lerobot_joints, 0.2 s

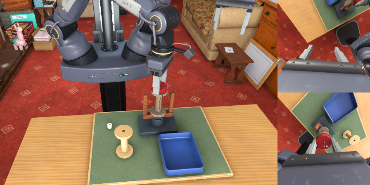R joints -53 62 -19 57 2 76 163, 473 166 199, 0 0 -100, 84 -54 0, 49. L joints 5 5 -11 81 -18 89 -51, 390 408 357, 0 0 -100, -57 -82 0, 76. Torso joints 522. Base. Camera 1091 20 642, -80 10 -60, 12 99 0
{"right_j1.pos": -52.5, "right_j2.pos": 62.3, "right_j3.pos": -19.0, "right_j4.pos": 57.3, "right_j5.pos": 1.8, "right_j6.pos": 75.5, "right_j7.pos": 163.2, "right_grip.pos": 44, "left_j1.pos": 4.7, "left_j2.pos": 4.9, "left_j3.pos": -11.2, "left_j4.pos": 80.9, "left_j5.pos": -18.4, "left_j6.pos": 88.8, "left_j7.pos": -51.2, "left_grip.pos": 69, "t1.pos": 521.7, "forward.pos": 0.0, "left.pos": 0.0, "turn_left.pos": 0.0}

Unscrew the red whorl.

{"right_j1.pos": -51.0, "right_j2.pos": 61.7, "right_j3.pos": -16.0, "right_j4.pos": 57.4, "right_j5.pos": -0.5, "right_j6.pos": 75.3, "right_j7.pos": 152.7, "right_grip.pos": 36, "left_j1.pos": 4.6, "left_j2.pos": 4.9, "left_j3.pos": -11.2, "left_j4.pos": 80.8, "left_j5.pos": -18.4, "left_j6.pos": 88.9, "left_j7.pos": -51.1, "left_grip.pos": 69, "t1.pos": 521.1, "forward.pos": 0.1, "left.pos": -0.1, "turn_left.pos": 0.0}
